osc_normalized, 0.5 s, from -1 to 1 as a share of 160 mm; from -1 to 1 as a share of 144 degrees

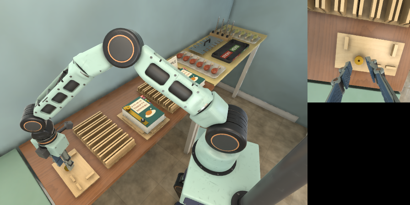R 575 171 49, 0 1 -100, -100 -5 0, 41. Base. Camera 122 378 744, 24 -68 -69, -93 -36 2

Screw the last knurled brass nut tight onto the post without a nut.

[-0.006, 0.002, -0.151, -0.002, -0.002, 0.000, 0.41, 0.000, 0.000, 0.000]
